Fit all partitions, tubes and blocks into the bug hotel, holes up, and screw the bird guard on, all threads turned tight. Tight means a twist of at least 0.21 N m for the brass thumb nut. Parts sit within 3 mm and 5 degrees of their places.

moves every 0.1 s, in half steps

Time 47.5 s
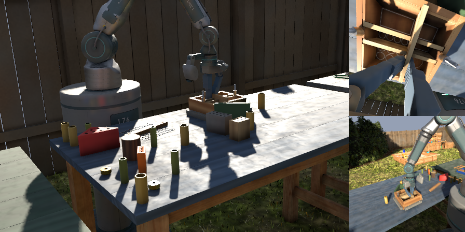C515 R531590633499600501417499444007e478447640

R497510501
R497510501
R498508499
R497508501
R497506501
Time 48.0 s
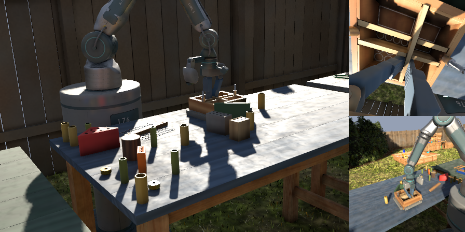C515 R531593633499600501417499444007e481448640

hold
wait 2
R497498501500500500510
R496496499500500500505
hold
hold
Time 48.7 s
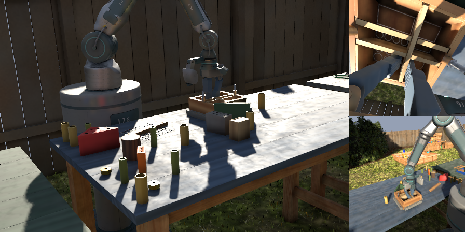C515 R531594633499600501417499444013e481448639

R498498499
hold
hold
hold
R497474501
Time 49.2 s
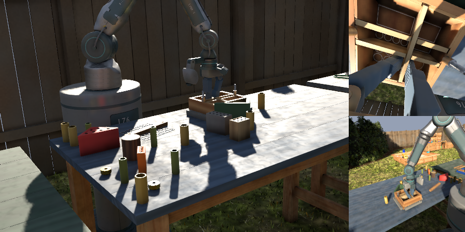C515 R531594633498600501417499444012e481448639

R496448499500502500500
R493416495501516498500
R488402489500532500500
R481406481500546500500
R473424474500552500540
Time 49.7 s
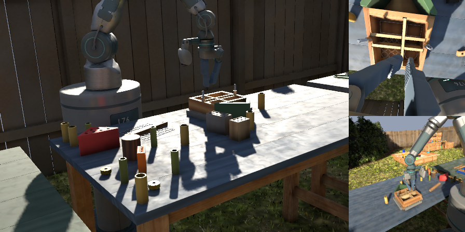C515 R528573630499600501406500466012e466439640

R460454461500556500540
R449476448500560500540
R434492433500576500540
R425496422500592500540
R420498420500600500528
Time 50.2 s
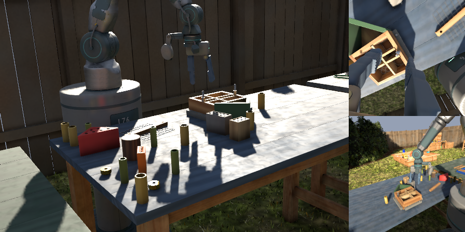C515 R514569614501600502405500531068e453434636

R423498421500604500500
R424498423498606501500
R427498426498606501500
R430498429499604501500
R432498430499604502500
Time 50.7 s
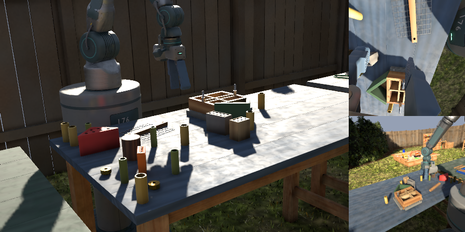C515 R496569595502600501468500595080e444432632

R433498430499606502500
R433498430500606502500
R433500431498606502500
R434500430498606502500
R433498432498606501500
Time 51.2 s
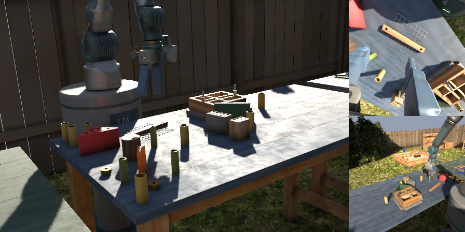C515 R479569578501600500558499582080e439432627

R433498430498604501500
R431498428498604501500
R429498426499606502500
R428498424499606502500
R424498421499604502500
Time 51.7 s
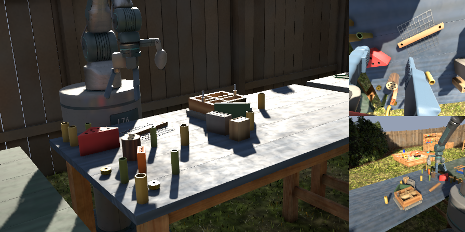C515 R461569559501600500600499502080e434433619

R420498416500604502500
R417498413498604502500
R418498413499596502500
R424502421499584503500
R439518435498566501500
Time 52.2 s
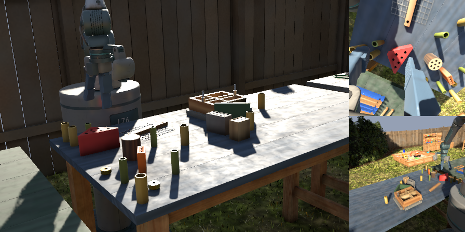C515 R441569538500600501569500427080e429437606

R454534453499548501500
R474540472497532503500
R487538488498520503500
R498528499497510501500
R499520502
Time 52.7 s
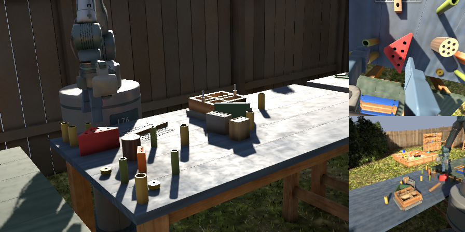C515 R436579533500600500551500414080e427442596

R500512500
R501508503
R501504503
hold
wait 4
R502498504
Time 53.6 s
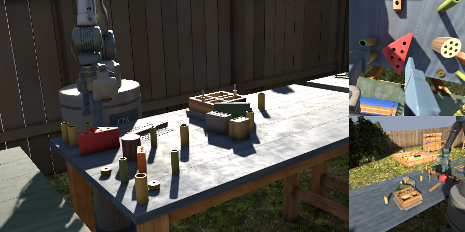C515 R436581532500600500551500414080e428443595

hold
hold
hold
R501508505
R502520508
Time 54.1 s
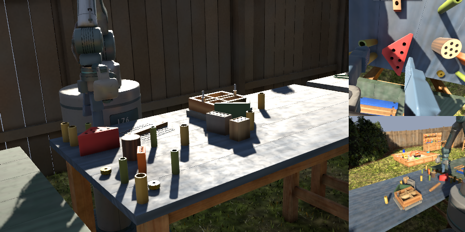C515 R436582533500600500551500414080e428443594

R500536507
R501544503
R499540502
R501528503
R500514504
